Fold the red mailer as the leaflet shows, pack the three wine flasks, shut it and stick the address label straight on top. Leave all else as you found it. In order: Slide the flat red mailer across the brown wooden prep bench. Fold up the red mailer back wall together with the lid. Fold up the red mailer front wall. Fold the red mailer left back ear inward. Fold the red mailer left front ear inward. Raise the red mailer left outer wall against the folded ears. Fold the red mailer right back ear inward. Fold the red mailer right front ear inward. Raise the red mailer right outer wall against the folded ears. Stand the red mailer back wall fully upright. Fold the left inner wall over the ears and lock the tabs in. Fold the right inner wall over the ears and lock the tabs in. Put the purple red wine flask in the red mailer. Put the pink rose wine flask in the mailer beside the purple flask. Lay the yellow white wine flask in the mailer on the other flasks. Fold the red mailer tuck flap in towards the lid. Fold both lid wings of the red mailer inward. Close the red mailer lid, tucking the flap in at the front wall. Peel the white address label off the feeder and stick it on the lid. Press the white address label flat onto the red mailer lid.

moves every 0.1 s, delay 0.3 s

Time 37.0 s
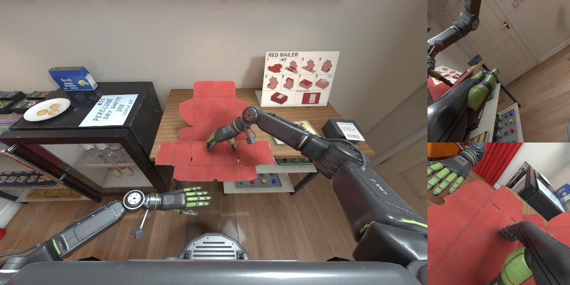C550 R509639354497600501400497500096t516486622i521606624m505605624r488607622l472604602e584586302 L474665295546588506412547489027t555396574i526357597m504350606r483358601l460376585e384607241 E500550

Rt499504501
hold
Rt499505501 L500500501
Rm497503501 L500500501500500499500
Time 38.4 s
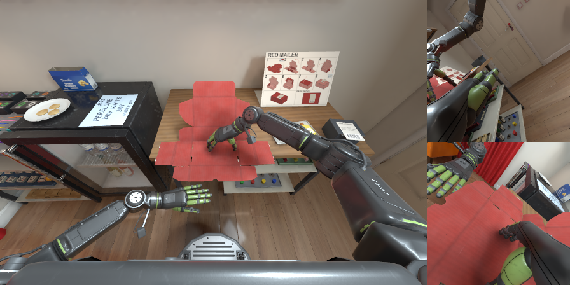C550 R510639354497600501400497500096t515488622i521606624m504607625r488607622l472604602e584585302 L478666300553584509417554486027t555396574i526357597m504350606r483358601l460376585e391614240 E500550

L503473501489499496500
L501470501487500496500
L501470505488500497500m500496495r499496495
L500469512491500499500r499496494l500499499
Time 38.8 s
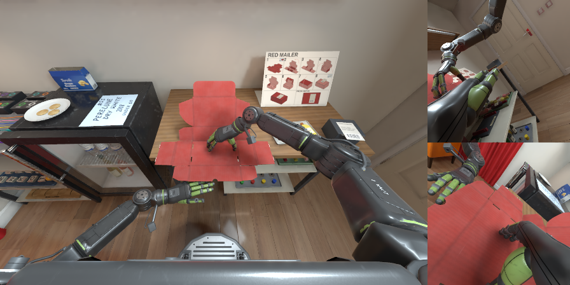C550 R509639354497600501400497500096t515488622i521606624m504607625r488607622l472604602e584586302 L483661305564576509427564476027t555396574i526357597m505350606r483358602l460376585e392615241 E500550

L499472519495501502500m499500500r499495493l499499498
L498477525501502506500m500501500r499495493
L496483530506502510500r499496494
Rm500501500 L495488532508502512500m500496494r500501500l497495494e494485530
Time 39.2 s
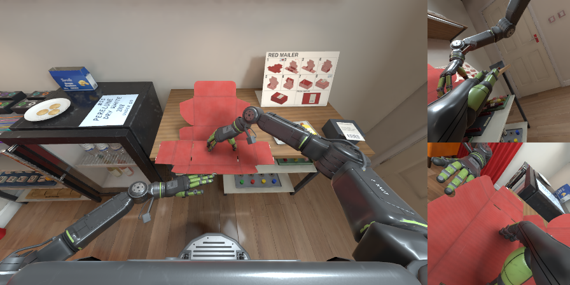C550 R510639354497600502400497501096t515488622i521606624m502606625r488607622l472604602e584586302 L483649306565576496428561466028t555396574i526357597m505349605r483358601l462381590e388610248 E500550

Rm501501500 L494492531508501513500r500501500
Rm502501500 L493496528507501512500r500501500l495495493
R502516498 L493500525506500512500r500496494l494495493
Rm503500501 L493503523505500512500
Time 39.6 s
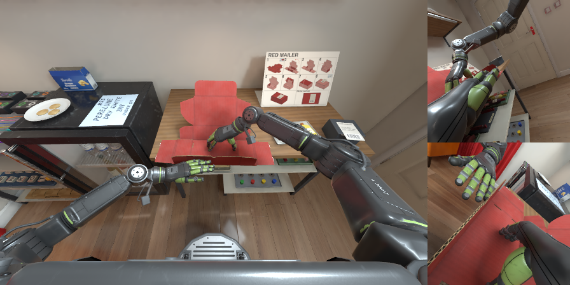C550 R509639354497600502400497501096t515488623i521606624m501607625r488607622l472604602e584585302 L481644318553585501419551473027t555396574i526357597m504351608r482359602l464381589e386604260 E500550

L495503518504499509500m500501500l494497496
Rm503499502 L497502510m500497496
L499501497498499497500l495500499
Rm503499502 L501499484496499490500l496500500
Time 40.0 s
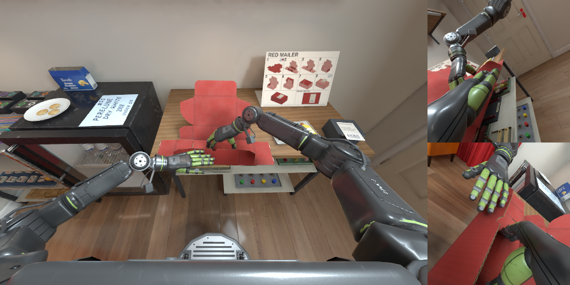C550 R509639355498600502400498501096t516489623i521606624m502608624r488607622l472604602e584585302 L478644327538592508411539478027t555396574i526357597m504350606r483358602l461375582e386601267 E500550

L500501474495499486500
L497506469494499486500l498501502
Rm503498502 L494511469495499490500
Rt496504500 L491515472498499495500l500502502
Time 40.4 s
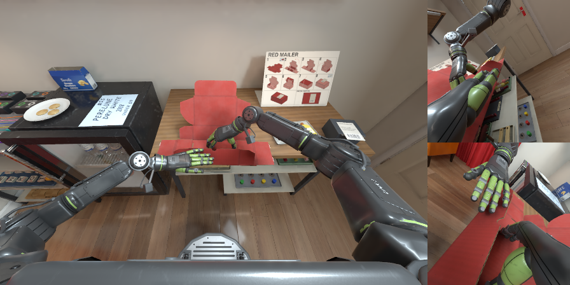C550 R509639355497600502400497502096t516489623i521606624m503608625r488607622l472604602e584585302 L478644323546589507414546476027t555396574i526357597m504350607r483358601l458373579e385603260 E500550

L487513477l500502502
L482505481500500504500l502502503e485483485
Rm503497501 L476493484501500509500l503502503e476467492
L471480487503499513500
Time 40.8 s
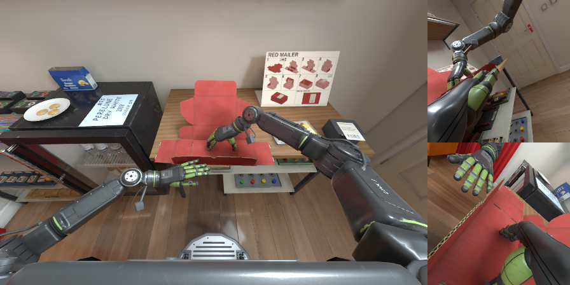C550 R509639355497600502400497502096t516489623i521606624m504607625r488607622l472604602e584585302 L475648310556583503421555473027t555396574i526357597m504350606r483358601l457375582e382604247 E500550

L470472492502498515500
Rt495505501 L471468499500496515500
Rm503497502 L476470508498493514500
L483473518495490512500
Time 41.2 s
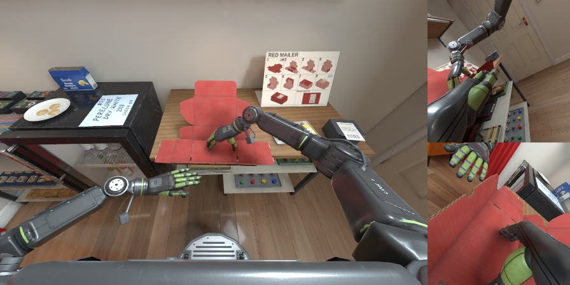C550 R510639355497600502400497502096t516488622i521606624m504607625r488607622l472604602e584585302 L463643303543590507414544473027t555396574i526357597m504350606r483358601l460377585e371585245 E500550

Rt495506501 L487476524493488510500
L489478527493487510500
Rt494506501 L490478528493486509500
L489478528493485509500
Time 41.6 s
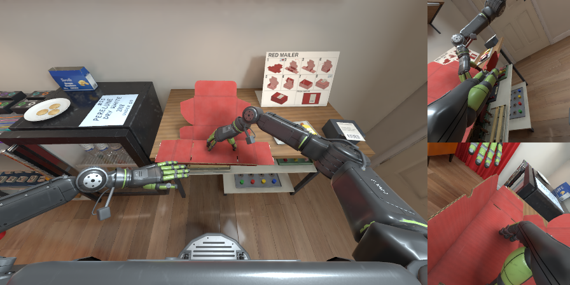C550 R509639355497600502400497502096t516487622i521606624m504606625r488607622l472604602e584585302 L452631308524597507411524461027t555396574i526357597m504350606r483358601l460378585e367572248 E500550

L489478527493486509500
L490478528493486509500
L490479528493486509500
L490479528493487509500
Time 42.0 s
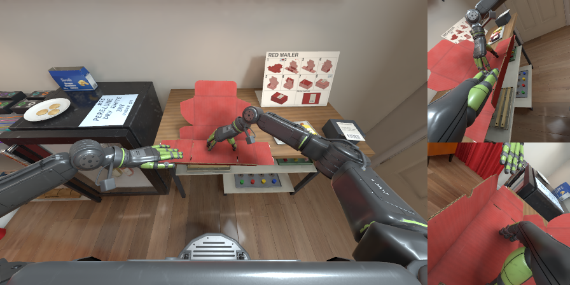C550 R509639355497600502400497502096t516487622i521606624m504607625r488607622l472604602e584585302 L446622320508600500419507442027t555396574i526357597m504350606r483358601l460378585e369576256 E500550

L489479527493487510500
Rt494505500m503497502 L489479527493487510500
L492484521494490507500
Rt493505500 L497493510
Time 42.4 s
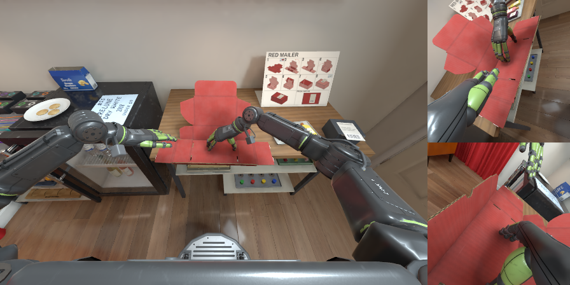C550 R509639355497600502400497502096t516488622i521606624m504607625r488607622l472604602e584585302 L441612331495599490433490426027t555396574i526357597m504350606r483358601l460378585e375579270 E500550

L500499503500499501500
Rt492506501 L500500500
hold
hold
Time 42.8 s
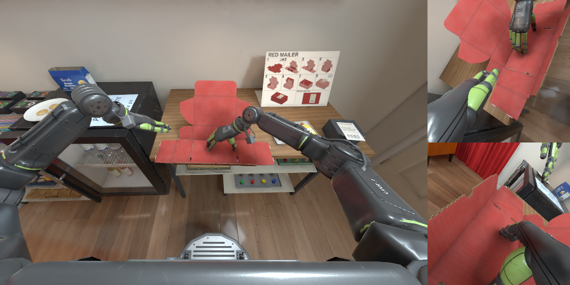C550 R509639354497600502400497502096t516488622i521606624m504607625r488607622l472604602e584585302 L438607338489598483444479420027t555396574i526357597m504350606r483358601l460378585e379579277 E500550

hold
Rt494506500 Li500500501m500496495r500496495
Lt511508504i499504506m500499498
Lt523532520i498511512m500506505r500502502l501501501
Rt494506501m502497501 Lt514562538i496526521m500526516r502516513l503502504
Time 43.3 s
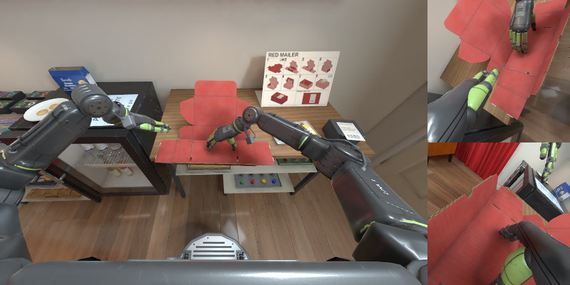C550 R509639355497600502400497502096t514487622i521606624m504606626r488607622l472604602e584585302 L438607338488598483444480420027t555396574i526357596m504350606r483358601l460378585e379579277 E500550

Rt495505501 Lt479584545i496527519m500537515r504524517l507509510
Rt497505501m502496501 Lt441584530m500530510r504525514l510517515
Lt447555511i498514507r502517508l508512510
Lt473527498m500507500r501511504
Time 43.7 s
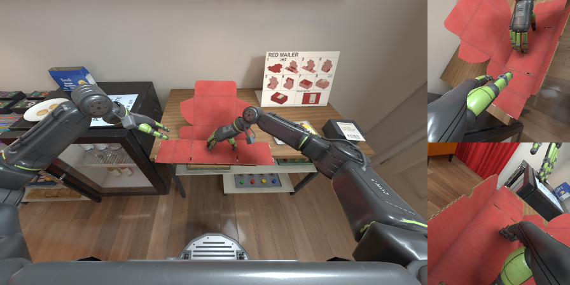C550 R509639355497600502400497502096t514487622i521606624m504607625r488607622l472604602e584585302 L438607338488598483444480420053t576441604i523375614m504369621r484368610l462379588e379579277 E500550

Lt488510497i500505502r500507502l501503502
Rt497506501 Ll501503502
Lr500501500l501501501
Rt498506501 Ll501501501
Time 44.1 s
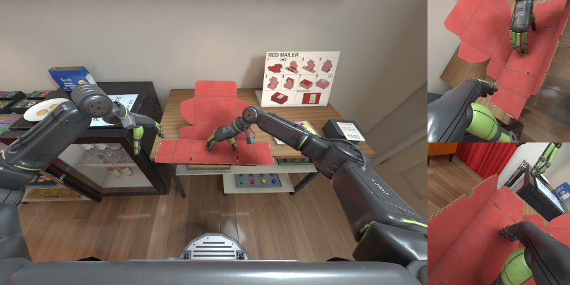C550 R509639355497600502400497502096t514487622i521606624m504607625r488607622l472604602e584585302 L438607338488598483444480420096t520510624i521394624m505393625r487391621l471393600e379579277 E500550

hold
Rm502496502
Rt498505501
hold
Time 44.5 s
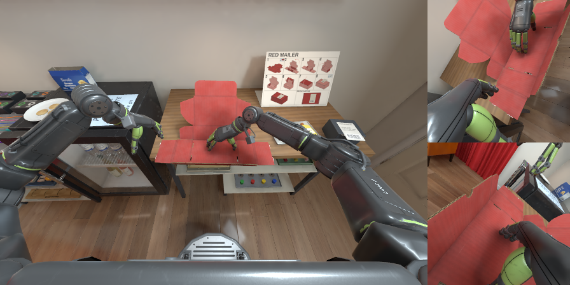C550 R509639355497600502400497502096t514488622i521606624m504607625r488607622l472604602e584585302 L438607338488598483444480420096t515512623i521394624m505394625r487393622l472395602e379579277 E500550

Rm502496503
hold
hold
hold
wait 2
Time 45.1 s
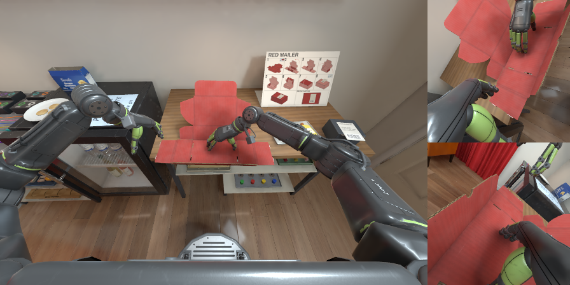C550 R509639355497600502400497502096t515488622i521606624m504606626r488607622l472604602e584585302 L438607338488598483444480420096t515512623i521394624m505394625r487393622l472396602e379579277 E500550

Rm502496501
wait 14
L500505523497498502500
R503515496498499497500 L500512545495495503500
L503516553493493504500
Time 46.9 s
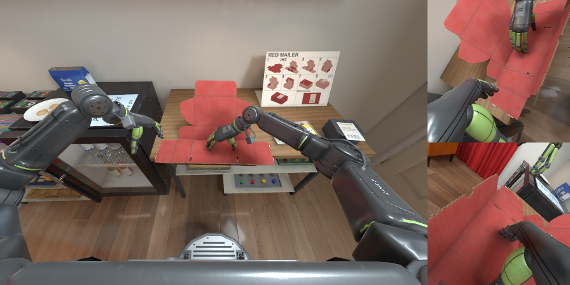C550 R509639355497600502400497502096t515488622i521606624m504606625r488607622l472604602e584585302 L438607338488598483444480420096t515512623i521394624m505394625r487393622l472396602e379579277 E500550

R502515496m502496502 L505518550492492504500
L509522541491490505500
R502515495499498497500 L513527532489488505500
L516528525488487505500
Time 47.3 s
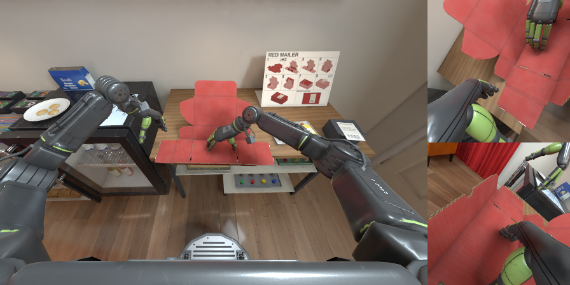C550 R509639354497600501400497502096t515488622i521606624m505607625r488607622l472604602e584585302 L439613358485595472453468418096t515512623i521394624m505394625r487393622l472396602e393581292 E500550

L518527521489487505500
L522522513493491504500
L526515504496495503500
L524506494499498501500
